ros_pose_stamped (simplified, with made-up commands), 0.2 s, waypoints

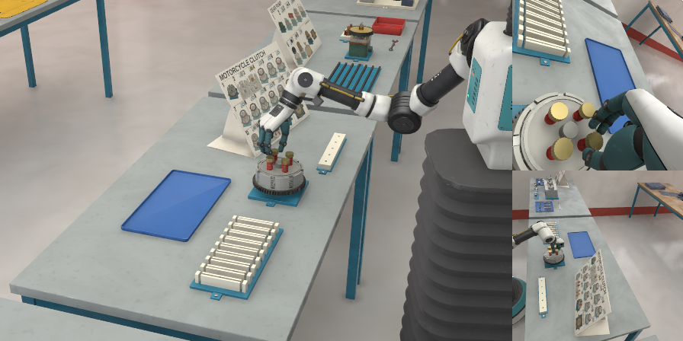R 533 -345 126, 0 -2 -100, 79 62 -1, 26, tips 15 27 124, 23 67 126, 7 67 126, -10 41 66, -22 40 59. Base. Camera 482 1543 1054, 5 -88 -47, -100 -6 1
pose: {position: {x: 0.5328, y: -0.3452, z: 0.1265}, orientation: {x: 0.437, y: 0.899, z: -0.008, w: 0.004}}
gripper: {position: 0.0255}
thumb: {thumb_x: 0.0152, thumb_y: 0.0265, thumb_z: 0.1245}
index: {index_x: 0.0234, index_y: 0.0673, index_z: 0.1259}
middle: {middle_x: 0.0066, middle_y: 0.0668, middle_z: 0.1255}
ring: {ring_x: -0.0096, ring_y: 0.0408, ring_z: 0.0662}
little: {little_x: -0.0215, little_y: 0.0395, little_z: 0.0590}
base: {forward: 0.0000, left: 0.0000, turn_left: 0.000}

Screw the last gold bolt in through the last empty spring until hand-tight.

pose: {position: {x: 0.5342, y: -0.3458, z: 0.1271}, orientation: {x: 0.082, y: 0.997, z: -0.003, w: -0.002}}
gripper: {position: 0.0257}
thumb: {thumb_x: 0.0151, thumb_y: 0.0267, thumb_z: 0.1244}
index: {index_x: 0.0233, index_y: 0.0672, index_z: 0.1259}
middle: {middle_x: 0.0056, middle_y: 0.0666, middle_z: 0.1254}
ring: {ring_x: -0.0096, ring_y: 0.0398, ring_z: 0.0662}
little: {little_x: -0.0210, little_y: 0.0398, little_z: 0.0577}
base: {forward: 0.0005, left: 0.0001, turn_left: 0.000}
